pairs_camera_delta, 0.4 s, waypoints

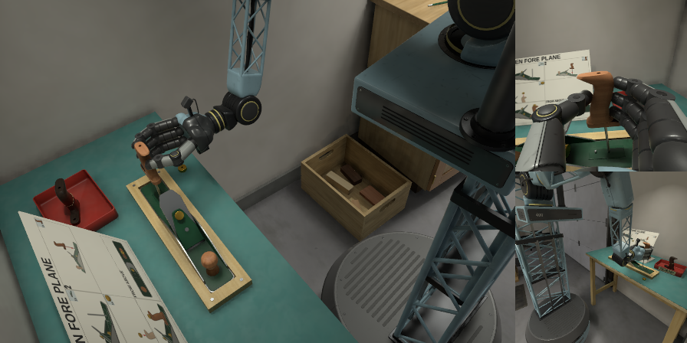R -265 -35 1044, -81 50 -32, -56 -46 69, 30, tips 0 -27 176, 30 28 178, 0 27 178, -30 26 178. Base. Camera 923, -8 -66 -75

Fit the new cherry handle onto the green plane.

position x=+0 y=+4 z=+3 grip=-15 thumb thumb_x=+0 thumb_y=+18 thumb_z=-6 index index_x=+0 index_y=-9 index_z=-3 middle middle_x=+0 middle_y=-10 middle_z=-3 ring ring_x=+0 ring_y=-10 ring_z=-3 | base forward=+0 left=+0 turn_left=+0.0
